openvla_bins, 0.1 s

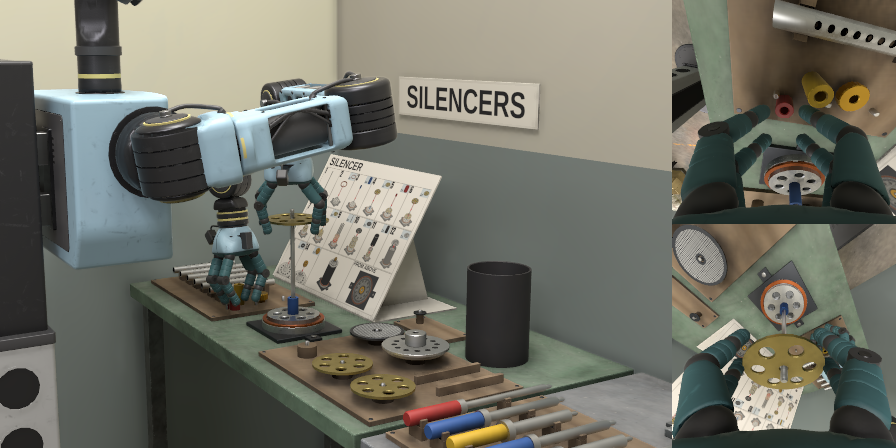R -79 -3 1691, 2 92 39, -100 -1 8, 66, tips 19 -43 132, 19 39 133, -19 52 132, -19 -53 132. L -183 137 1831, 9 99 7, 76 -11 64, 29, tips 19 23 132, 19 -22 131, -19 -22 131, -19 22 131. Base. Camera 502, 0 -98 -18

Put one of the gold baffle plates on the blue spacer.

128 141 130 137 129 127 150 128 128 128 128 128 128 128 128 128 128 128 128 128 128 128 128 128 128 66 128 128 128 128 128 128 128 128 128 128 128 128 128 128 128
